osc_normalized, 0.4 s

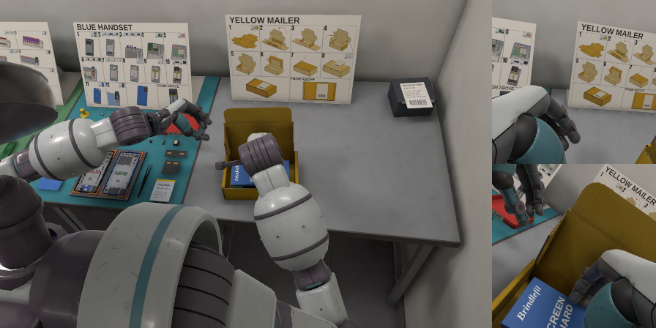R 560 -212 94, 4 1 -100, 99 10 4, 57, tips 20 19 153, 30 94 155, 6 99 155. L 663 -31 133, 11 -63 -77, -98 -18 0, 36, tips 22 -30 153, 30 -86 155, 6 -86 155. Base. Camera -84 -364 986, 58 17 -79, 16 -98 -10

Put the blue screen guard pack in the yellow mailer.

[0.031, 0.007, -0.161, 0.000, 0.000, 0.000, 0.29, 0.000, 0.000, 0.000, 0.000, 0.000, 0.000, 0.000, 0.000, 0.000, 0.000, 0.000, 0.000, 0.000, 0.000, 0.000, 0.39, 0.000, 0.000, 0.000, 0.000, 0.000, 0.000, 0.000, 0.000, 0.000, 0.000, 0.000, 0.000]
